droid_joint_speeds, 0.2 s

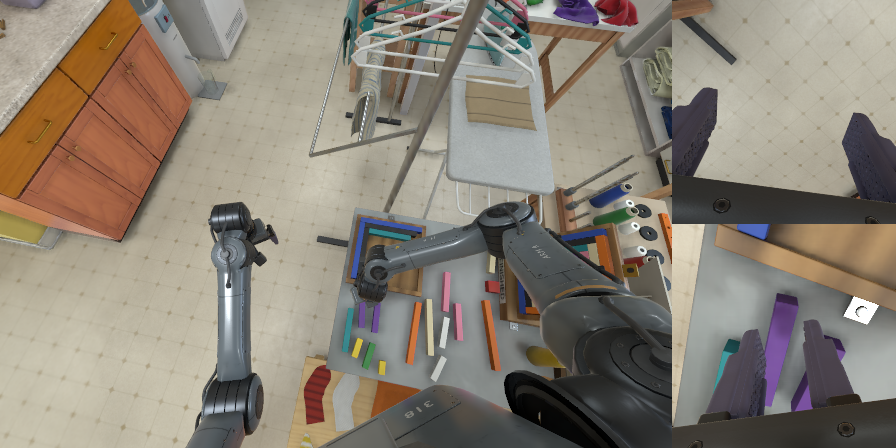R joints 42 34 -101 96 -51 -42 -35, 258 -149 953, 0 0 -100, -8 -100 0, 30. L joints 16 -5 -18 87 3 -104 16, 502 99 1129, 0 0 -100, 0 100 0, 94. Torso joints 756. Base. Camera 211 -23 1864, 33 -15 -93, -41 -91 0

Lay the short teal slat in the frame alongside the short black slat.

[-0.46, -0.37, 0.29, 0.03, -0.27, -0.49, 1.31, 0.68, 0.00, 0.00, 0.00, 0.00, 0.00, 0.00, 0.00, 0.00, 0.000, 0.000, 0.000, 0.00]
